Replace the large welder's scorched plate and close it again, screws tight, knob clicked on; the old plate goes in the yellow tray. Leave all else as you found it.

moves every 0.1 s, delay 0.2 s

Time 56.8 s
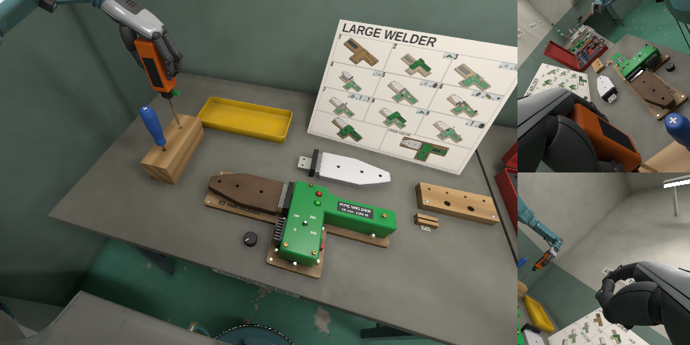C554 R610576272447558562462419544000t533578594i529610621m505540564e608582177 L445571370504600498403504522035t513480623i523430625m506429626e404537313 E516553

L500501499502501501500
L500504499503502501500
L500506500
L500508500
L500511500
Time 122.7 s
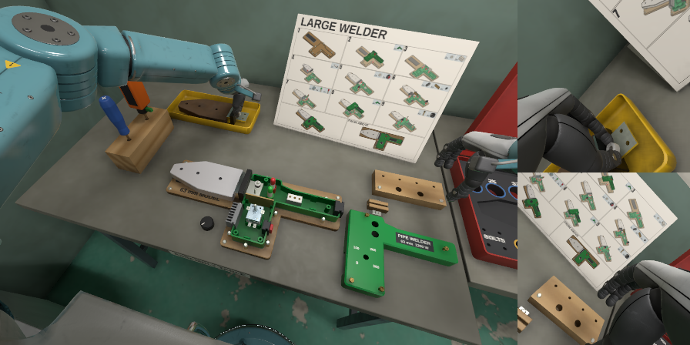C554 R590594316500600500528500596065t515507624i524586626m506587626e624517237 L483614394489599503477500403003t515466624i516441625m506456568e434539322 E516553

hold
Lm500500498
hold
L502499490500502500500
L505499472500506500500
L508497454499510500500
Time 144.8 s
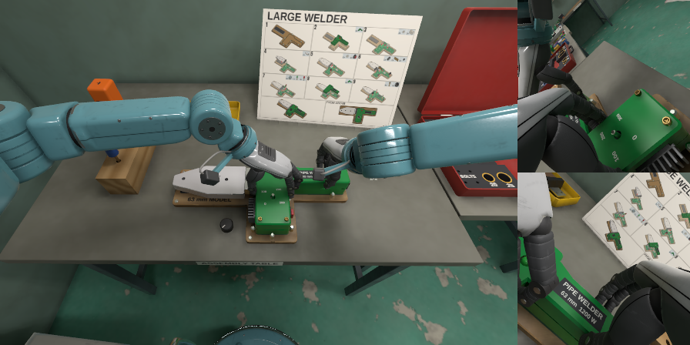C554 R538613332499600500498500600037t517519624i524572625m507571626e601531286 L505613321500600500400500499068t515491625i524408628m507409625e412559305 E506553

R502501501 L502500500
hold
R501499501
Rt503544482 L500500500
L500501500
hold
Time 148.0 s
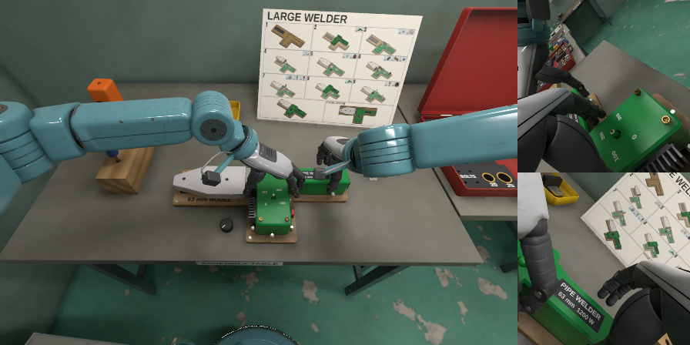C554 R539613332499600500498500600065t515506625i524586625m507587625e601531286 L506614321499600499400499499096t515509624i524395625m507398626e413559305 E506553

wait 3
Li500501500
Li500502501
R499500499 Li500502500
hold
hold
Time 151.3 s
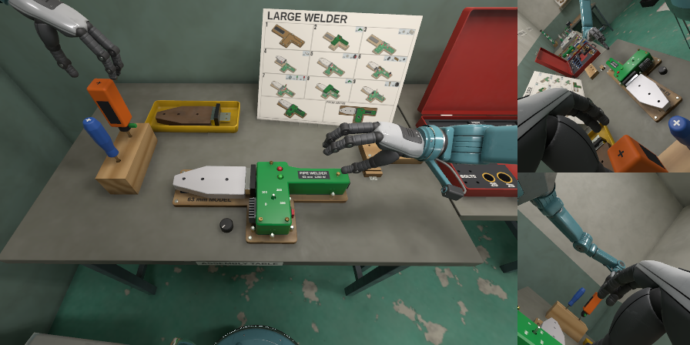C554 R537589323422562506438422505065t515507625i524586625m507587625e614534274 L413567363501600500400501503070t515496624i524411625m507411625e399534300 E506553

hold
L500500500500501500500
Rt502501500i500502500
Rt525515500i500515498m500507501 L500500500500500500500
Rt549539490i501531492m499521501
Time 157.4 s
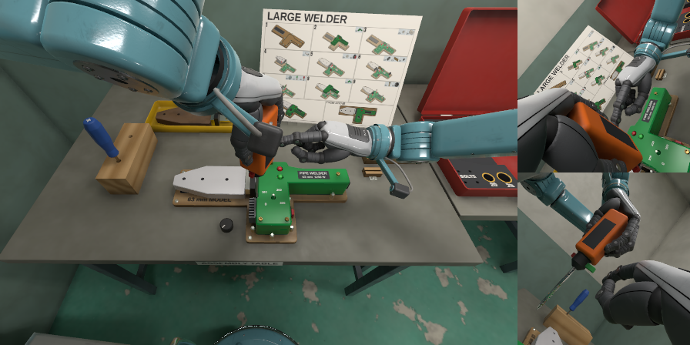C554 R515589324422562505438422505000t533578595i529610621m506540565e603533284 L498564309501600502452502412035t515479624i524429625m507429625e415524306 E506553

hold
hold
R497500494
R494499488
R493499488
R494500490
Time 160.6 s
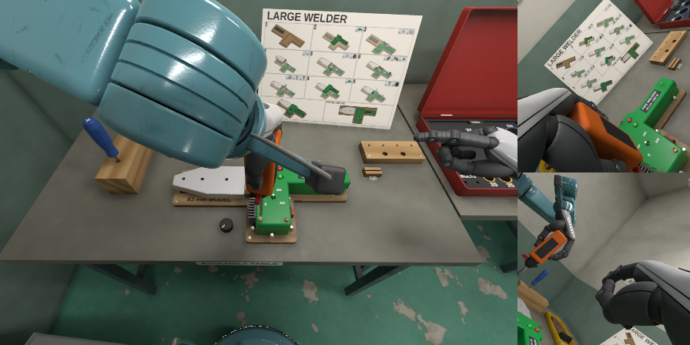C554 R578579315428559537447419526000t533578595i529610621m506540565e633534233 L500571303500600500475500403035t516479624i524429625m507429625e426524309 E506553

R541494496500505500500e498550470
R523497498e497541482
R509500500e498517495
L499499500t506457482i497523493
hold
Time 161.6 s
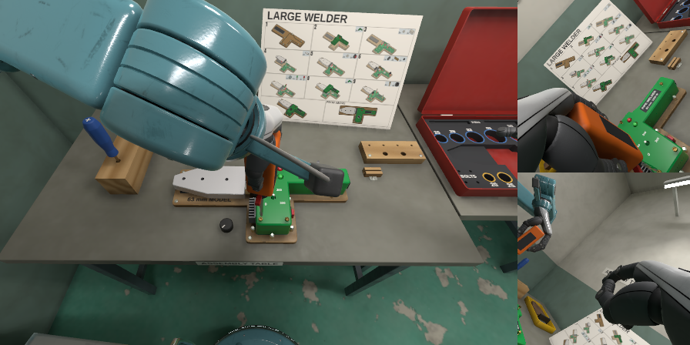C554 R600576313432558544451419531000t533578595i529610621m506540565e633551220 L499572303500600500475500403035t516479624i524429625m507429625e426524309 E506553

L500515499
R500500500 L500517499
L499514500t503458483
L498511500
L498509500
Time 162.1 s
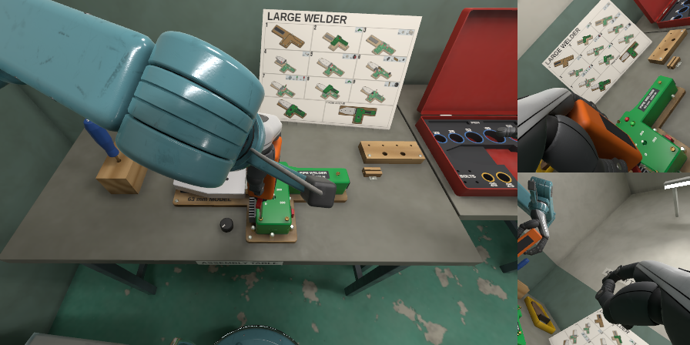C553 R600576313432558544451419531000t533578595i529610621m506540565e633551221 L500575304501600501475501403035t517479624i524429625m507429625e426527310 E506553

L498508499
hold
L499506500
hold
L499507500
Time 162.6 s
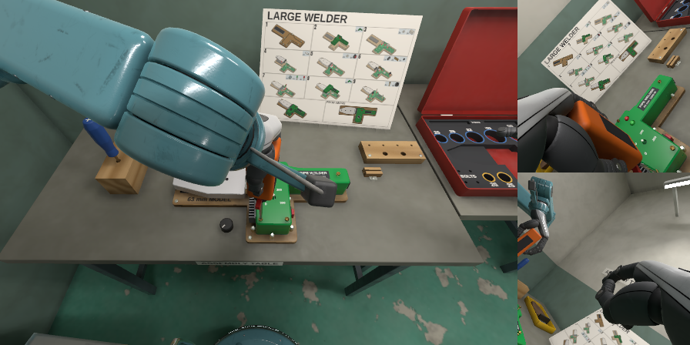C554 R600576313432558544451419531000t533578595i529610621m506540565e633551220 L500574303501600500475501403035t516479624i524429625m507429625e426526309 E506553

hold
hold
L499507500
hold
L499508499
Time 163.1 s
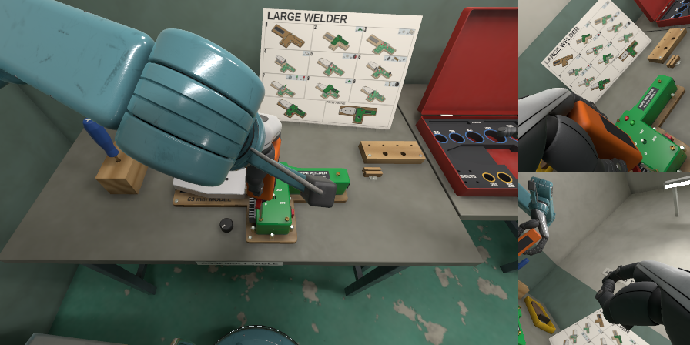C554 R600576313432558544451419531000t533578595i529610621m506540565e633551220 L500575303501600500475501403035t516479624i524429625m507429625e426526309 E506553

hold
L499507500
L499507500
hold
hold
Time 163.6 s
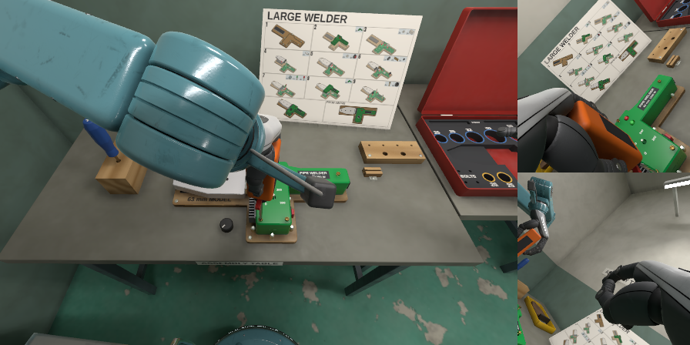C554 R600576313432558544451419531000t533578595i529610621m506540565e633551220 L500575303501600501475501403035t516479624i524429625m507429625e426527310 E506553

L499508500
hold
hold
hold
hold
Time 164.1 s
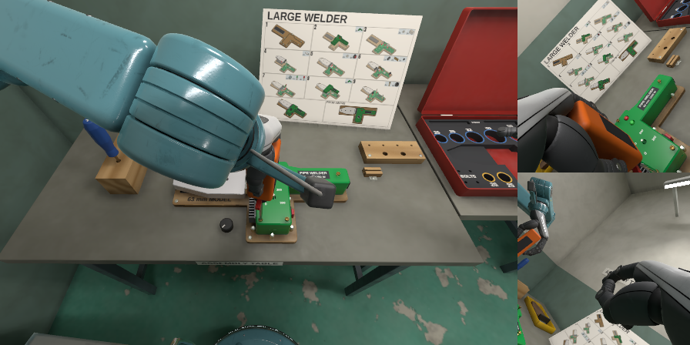C554 R600576313432558544451419531000t533578595i529610621m506540565e633551220 L500575303501600500475501403035t516479624i524429625m507429625e426527310 E506553

hold
hold
L499507499
hold
L499508500
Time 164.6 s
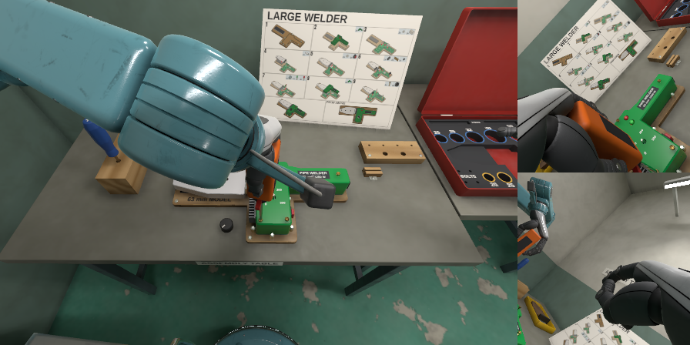C554 R600576313432558544451419531000t533578595i529610621m506540565e633551220 L499575303501600500475501403035t517479624i524428625m507429625e426527310 E506553

Lm499518493
Lt497457483m500518493
L501507500
hold
hold
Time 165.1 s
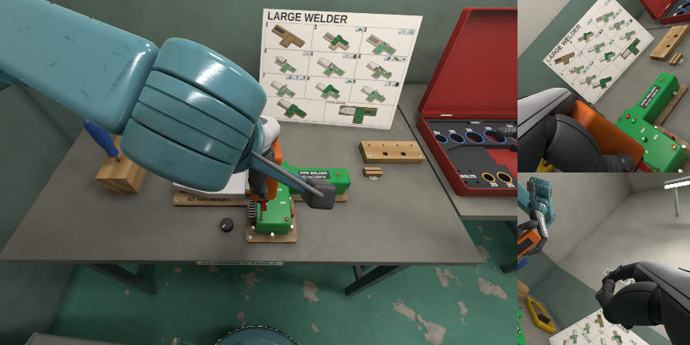C554 R600576313432558544451419531000t533578595i529610621m506540565e633551220 L499575304500600501477501403034t527479624i522428625m506433624e427527310 E506553

hold
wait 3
L500503499499494499500e505490498
L499500500499486499500e510476496
L499499500500483500500e515469494
L499500500500484500500m499519491e516471493
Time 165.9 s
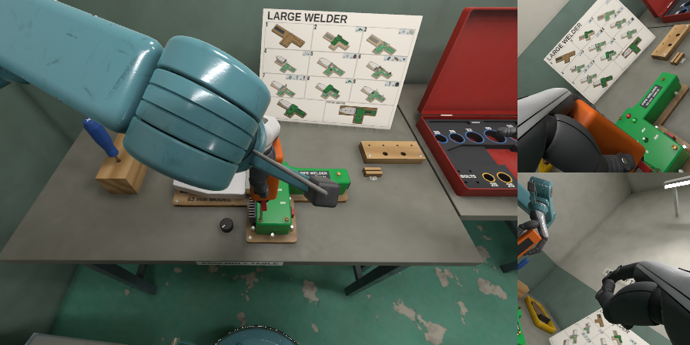C554 R600576313432558544451419531000t533578595i529610621m506540565e633551220 L499575304500600501484501401034t526479624i523428625m507432625e429522309 E506553

L499500500500490500500
L499500500500496500500t500457482
hold
hold
L500497500
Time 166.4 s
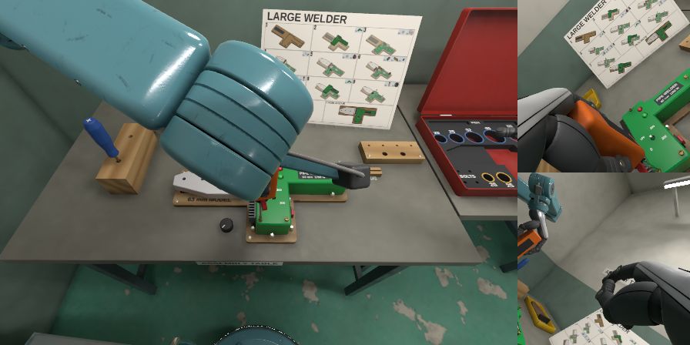C554 R600576313432558544451419531000t533578595i529610621m506540565e633551221 L498575304500600500503500400035t523479624i524428625m507431625e433514307 E506553

L499495500t501457482m498521490
L499492500
L501490500500501500500
L509489500500508499500t502457482e498494497
L517490500500515499500e499495498
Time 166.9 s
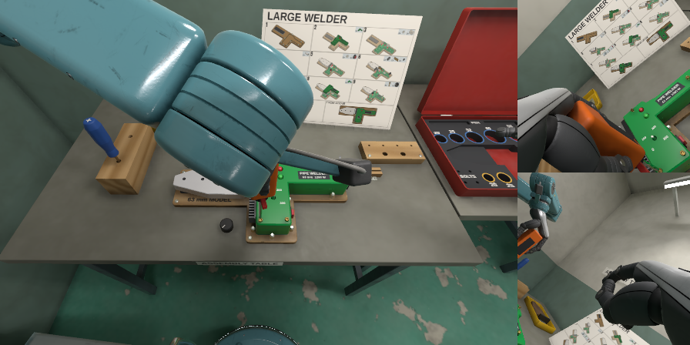C554 R600576313432558544451419531000t533578595i529610621m506540565e633551220 L498573303500600500503500400035t524479624i523428625m506431625e433513306 E506553

L521492500500522500500e498501500
L523495500501526500500e496505502
L522498500501524499500e498506502
L520500500500519499500
L512503500500511500500
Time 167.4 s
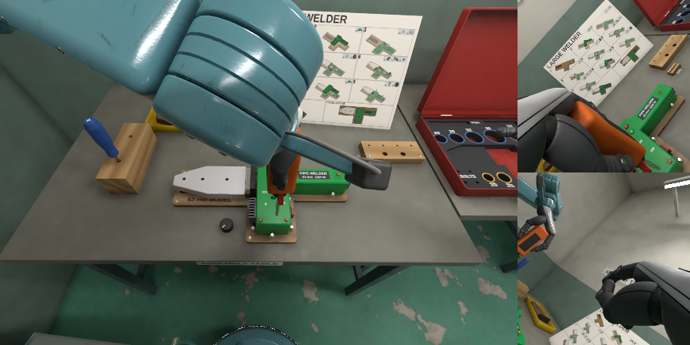C554 R600576313432558544451419531000t533578595i529610621m506540565e633551220 L508570303500600501468501405034t526479624i523428625m506432625e432513306 E506553

L504505500
L500504500
hold
Lt501457482
hold
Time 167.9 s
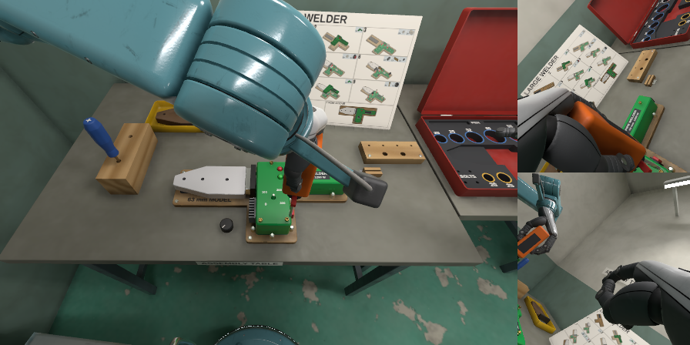C554 R600576313432558544451419531000t533578595i529610621m506540565e633551220 L512572304500600501456501410034t526479624i523428625m506432625e433516307 E506553

hold
L498501500
L496503500
L497505501
L499507501
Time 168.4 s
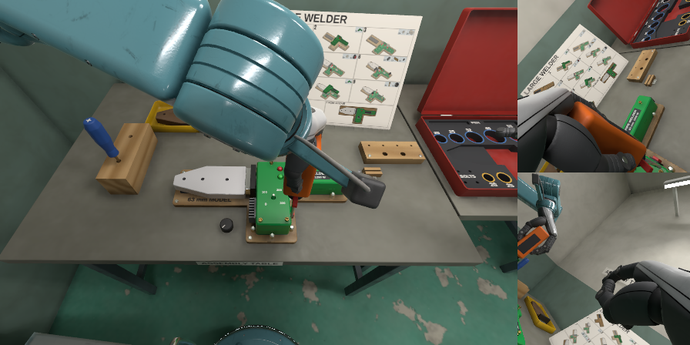C554 R600576313432558544451419531000t533578595i529610621m506540565e633551220 L512572304500600501456501410034t528479624i523428625m506433625e432516307 E506553

L500510500
L500512499
L499516499499500500500
L499516500t493457483m500517493
L499513500
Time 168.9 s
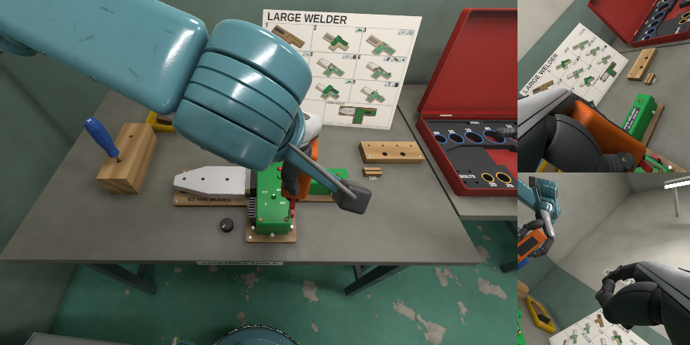C554 R600576313432558544451419531000t533578595i529610621m506540565e633551221 L512574304502600502456502410033t529479624i523428625m506433624e432518309 E506553

L499511500
L499509500
L498508499
hold
hold
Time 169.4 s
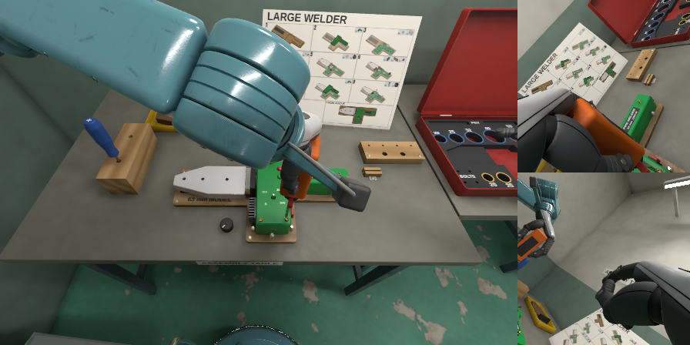C554 R600576313432558544451419531000t533578595i529610621m506540565e633551221 L512574304502600501456502410034t525479624i523428625m507432625e431518308 E506553

hold
hold
hold
hold
hold
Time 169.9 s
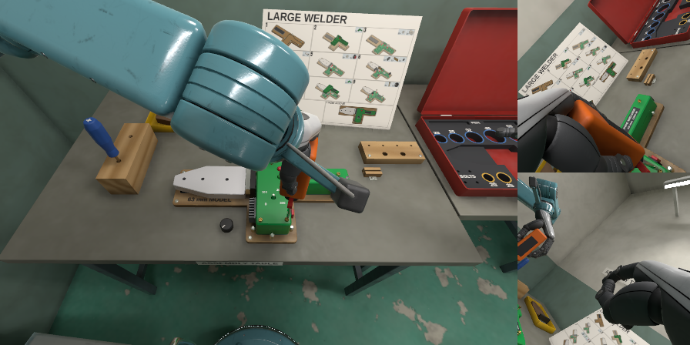C554 R600576313432558544451419531000t533578595i529610621m506540565e633551221 L512574304502600501456502410034t524479624i523428625m507431625e431518308 E506553

hold
L499508499
L499508499
hold
hold
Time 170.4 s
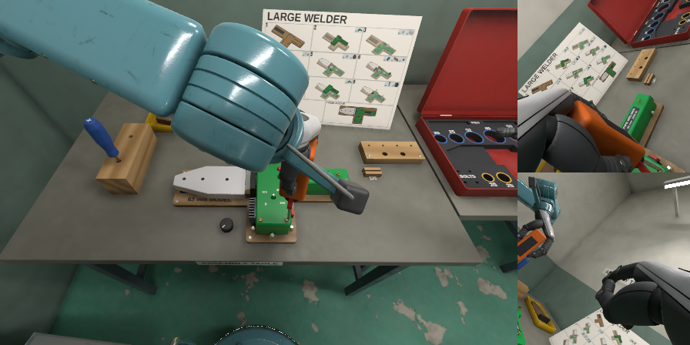C554 R600576313432558544451419531000t533578595i529610621m506540565e633551221 L512575304502600501456501410035t523479624i523428625m507431625e431518308 E506553

L499508499t499457482m499520491
hold
L499508500
hold
hold
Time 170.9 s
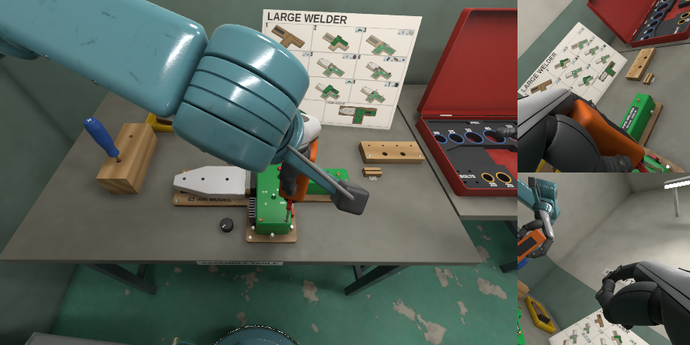C554 R600576313432558544451419531000t533578595i529610621m506540565e633551221 L512575304502600501456501410035t523479624i523428625m507431625e432519308 E506553

hold
Lt500457482m498520491
L499508500
hold
L499507499
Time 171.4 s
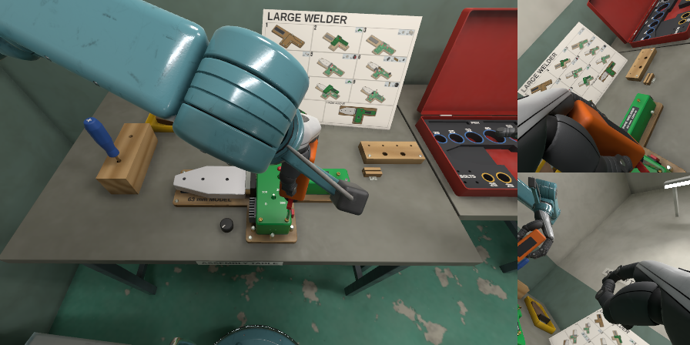C554 R600576313432558544451419531000t533578595i529610621m506540565e633551221 L512576304502600501456501410034t524479624i523428625m506431625e431519308 E506553

hold
L499508500
hold
hold
hold
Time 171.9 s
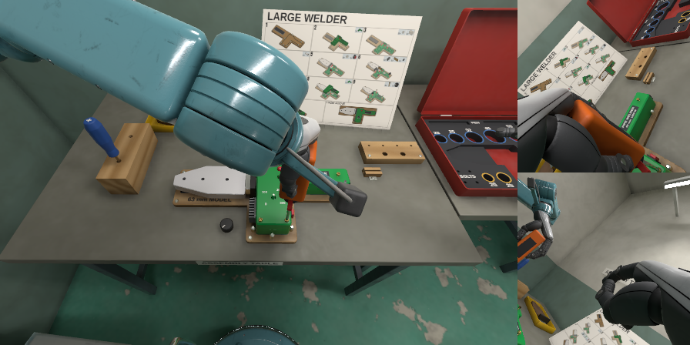C554 R600576313432558544451419531000t533578595i529610621m506540565e633551221 L512576304502600501456501410034t525479624i523428625m506432624e432519309 E506553

hold
L500508499m500517493
hold
hold
Lt491458483m500515493
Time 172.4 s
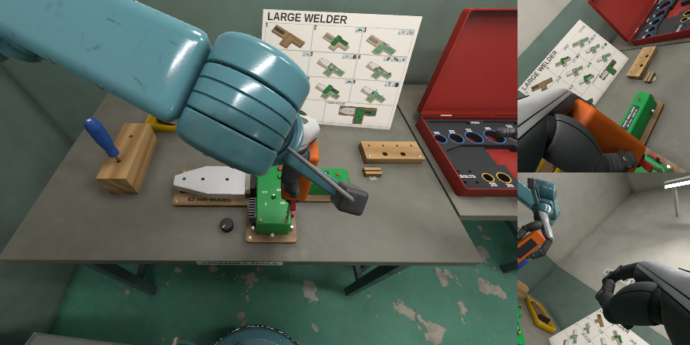C554 R600576313432558544451419531000t533578595i529610621m506540565e633551221 L511576304501600501457502410033t531478623i522428625m506434624e432519309 E506553

hold
L500507499t490458483
hold
Lt489458483m499515493
L500507498499502500500
L499504499499494500500
L498500499500485500500t488458483
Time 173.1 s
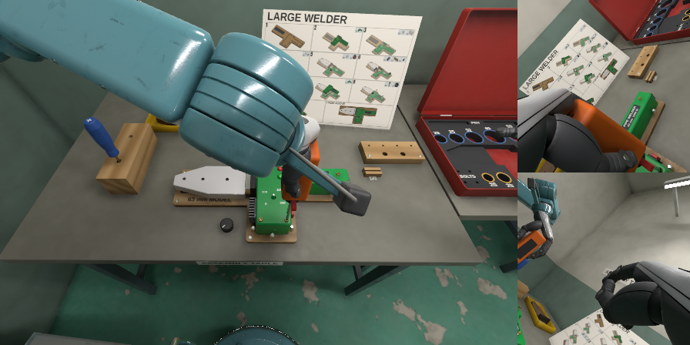C554 R600576313432558544451419531000t533578595i529610621m506540565e633551221 L511576304501600501458501409033t530478623i522428625m506434624e432519309 E506553

L498499499500480501500
L499500499500480501500
L500500499500487500500m500519491
hold
Lt501458483m499522491
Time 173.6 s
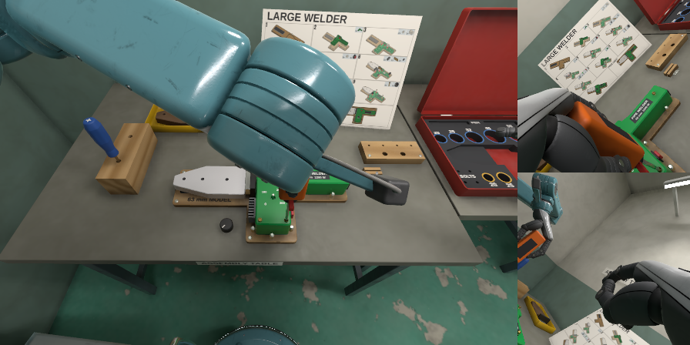C554 R600576313432558544451419531000t533578595i529610621m506540565e633551221 L511576304501600500486501401035t519479624i523428625m506430625e441517308 E506553

hold
L500500500501500501500t502458483
L499500500500495501500
L499500500500491500500t503458482
L500500500500493500500
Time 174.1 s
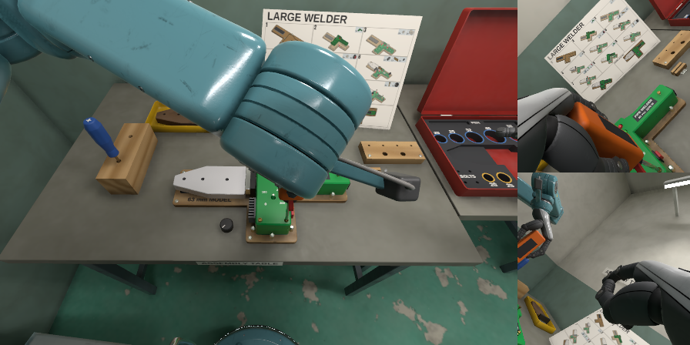C554 R600576313432558544451419531000t533578595i529610621m506540565e633551221 L511576303500600501489501401035t519479624i524428625m506429625e442517308 E506553

hold
Lt504457482
hold
hold
L500498500
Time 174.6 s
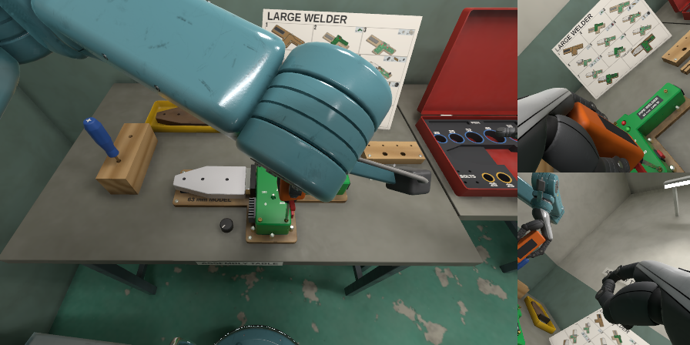C554 R600576313432558544451419531000t533578595i529610621m506540565e633551221 L511576303500600500497500400035t521479624i524428625m506430625e444517308 E506553

L500495500
L500492500
L501490501t503457482
L511491510501504500500
L524492520501509500500e505498499
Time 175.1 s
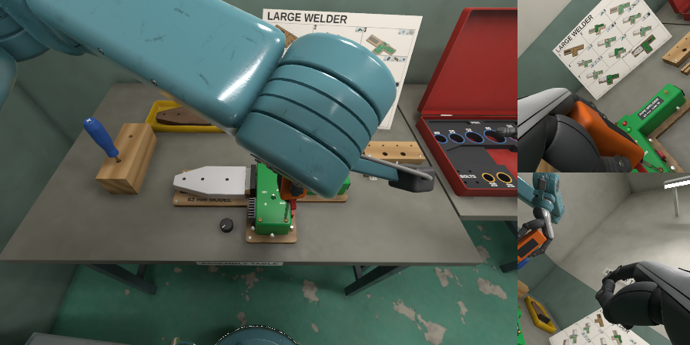C554 R600576313432558544451419531000t533578595i529610621m506540565e633551220 L511573303500600501497501400035t522479624i523428625m506430625e444516307 E506553

L536493530500517501500e508502500
L544493537500524501500e510506501
L548495541501528500500e513511502
L548497541501528500500e516515502
L542499536501522500500e521514500
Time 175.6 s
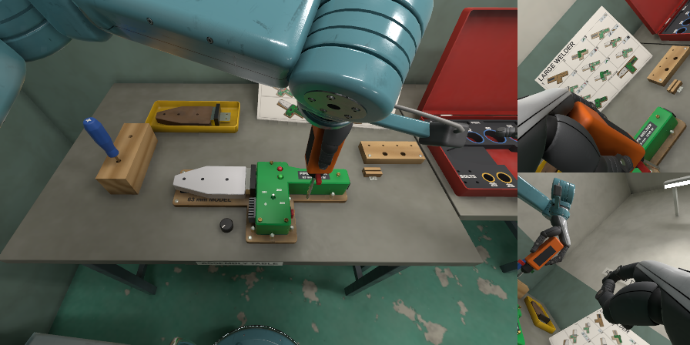C554 R600576313432558544451419531000t533578595i529610621m506540565e633551220 L528570318499600501469500405035t524479624i523428625m505431625e449518307 E506553

L534500528501515499500e521512499
L520503516501508499500e513508499
L508505505e504505500
L502503500e500502500
L500501499e499500500
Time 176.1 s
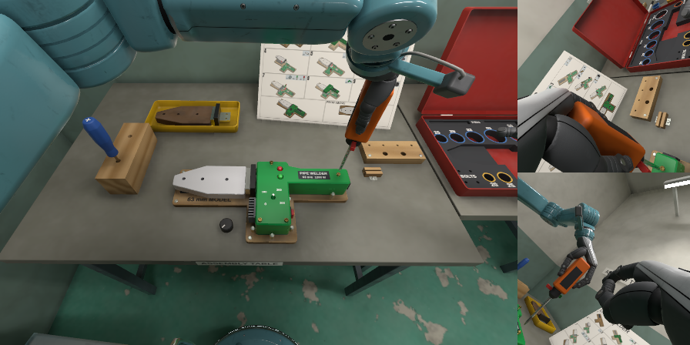C554 R600576313432558544451419531000t533578595i529610621m506540565e633551220 L544570332498600502443501418035t524479624i523428625m505431625e457523307 E506553

hold
hold
L500499500
L500502499
L499505499
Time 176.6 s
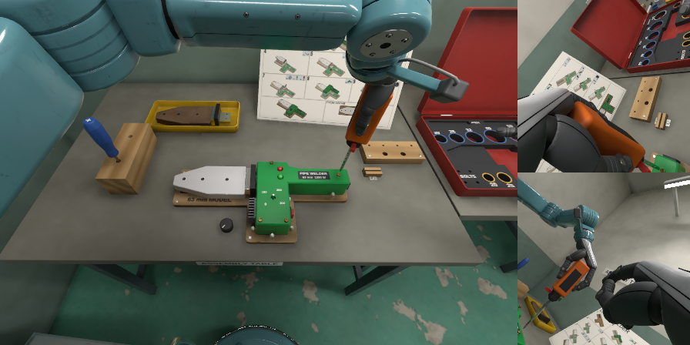C554 R600576313432558544451419531000t533578595i529610621m506540565e633551220 L545571332499600502443501418035t524479624i523428625m505431625e457523307 E506553

L499509500
L499510500
L500513500t502457481i497525492m500519491
L500517500
L499515500t496457482i499524493m500518492
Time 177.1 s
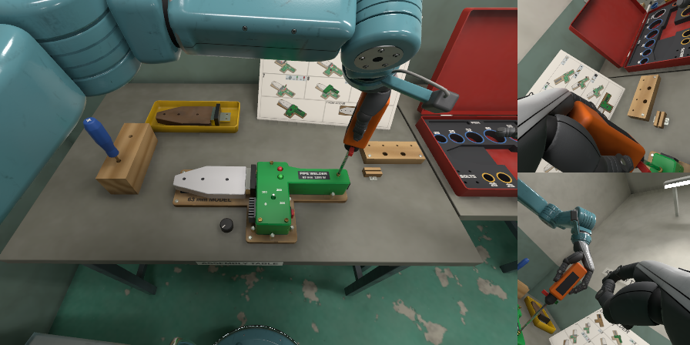C554 R600576313432558544451419531000t533578595i529610621m506540565e633551221 L545575332500600503443502418034t525479624i522428625m506432625e457526308 E506553

L499512501
L499511501
L499510500
L499509500
hold
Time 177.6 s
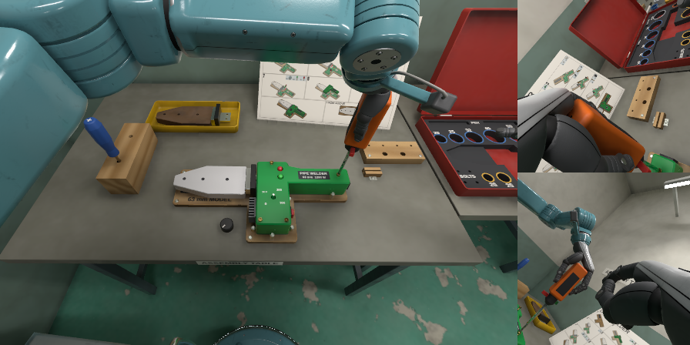C554 R600576313432558544451419531000t533578595i529610621m506540565e633551221 L545575332500600502443502418034t525479624i523428625m506432624e457526308 E506553

hold
hold
hold
hold
hold
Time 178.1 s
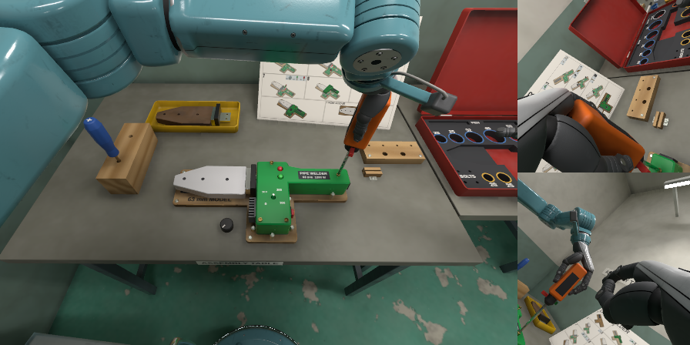C554 R600576313432558544451419531000t533578595i529610621m506540565e633551221 L545575332500600502443502418034t524479624i524428625m506431624e457526308 E506553

hold
L499509501
hold
hold
L499509500
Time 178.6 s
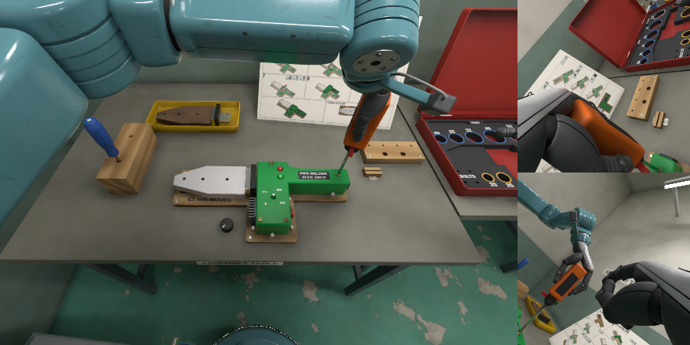C554 R600576313432558544451419531000t533578595i529610621m506540565e633551221 L545575332500600502443502418034t524479624i524428625m506431624e457526308 E506553

hold
hold
L499509501
hold
hold
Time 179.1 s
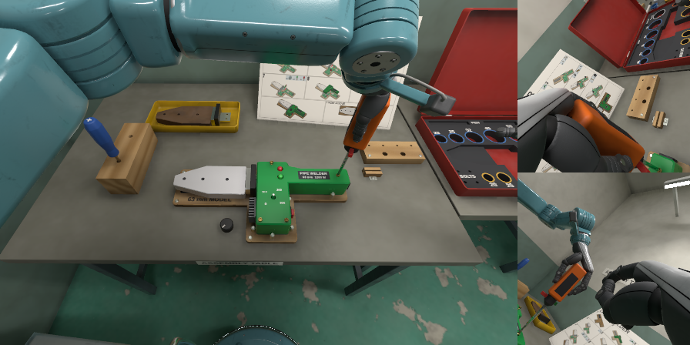C554 R600576313432558544451419531000t533578595i529610621m506540565e633551221 L545575332500600502443502418034t524479624i524428625m506431624e457526308 E506553

hold
L499509500
Lt498458483m499519492
hold
hold
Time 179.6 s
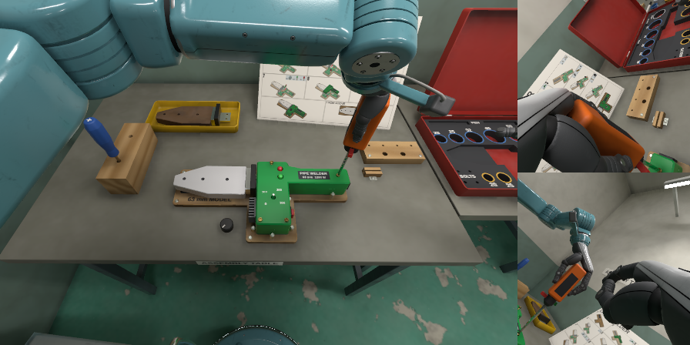C554 R600576313432558544451419531000t533578595i529610621m506540565e633551221 L545576332500600502443502418034t524479624i524428625m506431625e457526308 E506553

L500509501500501501500
hold
L500509500
hold
hold
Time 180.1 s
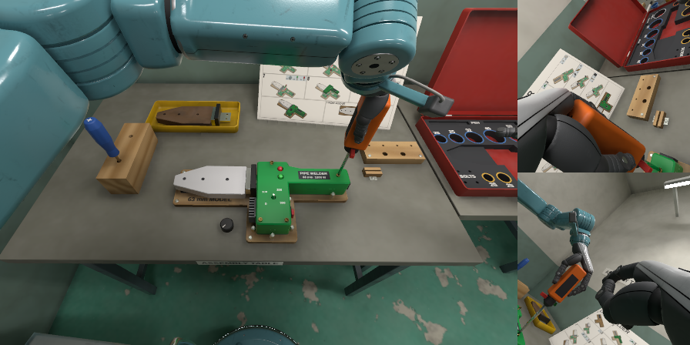C554 R600576313432558544451419531000t533578595i529610621m506540565e633551221 L545576332500600503443502418033t529479624i523428625m506434624e457526308 E506553

hold
hold
Lt490458483m500515493
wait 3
L500504499499493500500
L499500500499484500500t489458483
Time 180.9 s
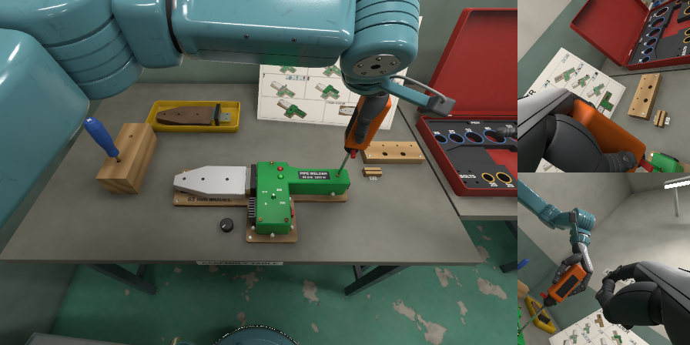C554 R600576313432558544451419531000t533578595i529610621m506540565e633551221 L545576333500600503444502417033t530479623i522428625m506434624e457526308 E506553

L499499500500480501500
L499499500500480501500
L500500500500488500500m499520492
L500500500
L499500500501500500500t501458483m499522491
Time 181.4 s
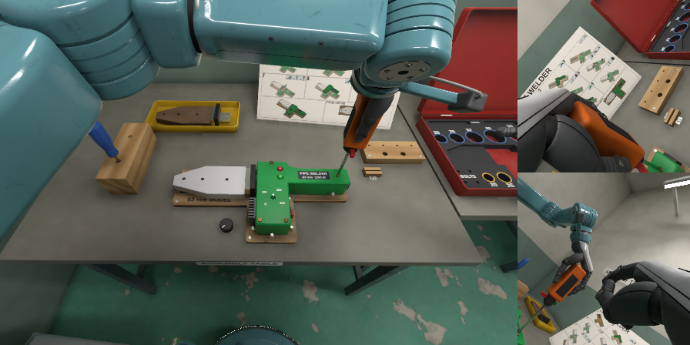C554 R600576313432558544451419531000t533578595i529610621m506540565e633551220 L544575332498600501471501404035t519479624i524428626m507429625e464525306 E506553

hold
Lt503458483m499522490
L500500500500499500500
L500500500500495500500
L500500499500491500500t503457482
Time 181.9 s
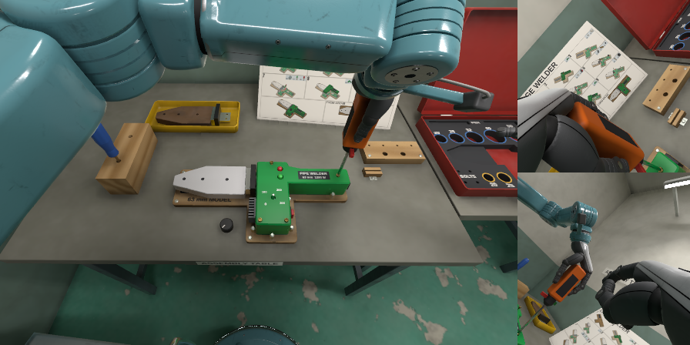C554 R600576313432558544451419531000t533578595i529610621m506540565e633551220 L544575332499600502473502404035t519479624i524428626m507430625e464525306 E506553

hold
hold
Lt504457482
hold
L500499500
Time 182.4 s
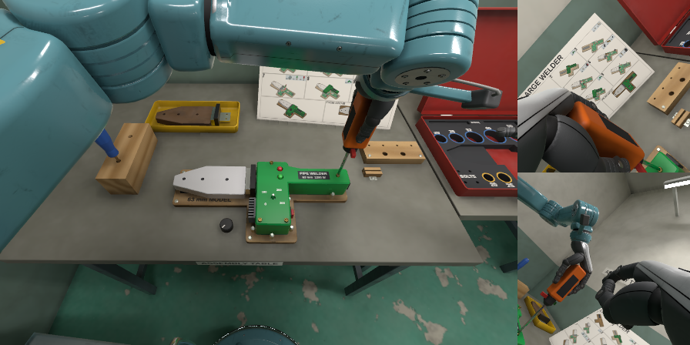C554 R600576313432558544451419531000t533578595i529610621m506540565e633551220 L544575332499600502481501402035t520479624i524428626m507430625e466525305 E506553

L500497500500499500500
L500495500t503457482
L500492500
L498490501500501500500
L486490504500502500500
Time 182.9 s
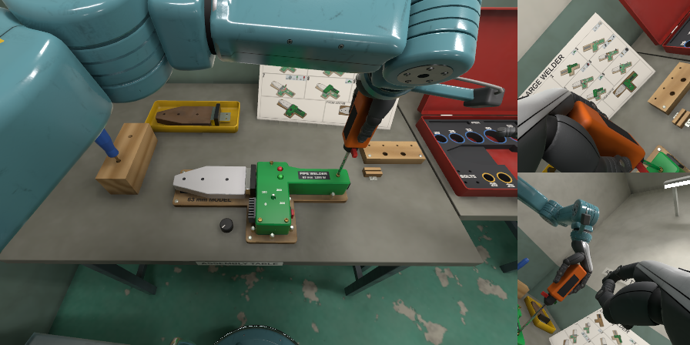C554 R600576313432558544451419531000t533578595i529610621m506540565e633551220 L544574332499600502482501402035t523479624i524428626m507431625e466524305 E506553

L472492507500505500500
L458493510500508500500t502457482
L449494512500511500500
L445495513500513501500
L446497513499513501500
